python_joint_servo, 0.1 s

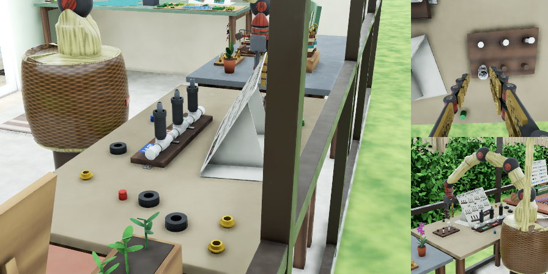R joints 3 34 28 71 0 47 14, 702 -33 122, -1 -1 -100, 28 96 -1, 41. Torso joints 274. Base. Camera 651 -1793 633, -8 92 -38, 100 8 -1
arm.servo_j([0.048, 0.601, 0.495, 1.236, -0.008, 0.816, 0.238])
arm.gripper.move(0.041)
torso.move(0.274)
base.move(0.000, 0.000, 0.000)

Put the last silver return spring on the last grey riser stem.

arm.servo_j([0.043, 0.632, 0.494, 1.211, -0.002, 0.799, 0.239])
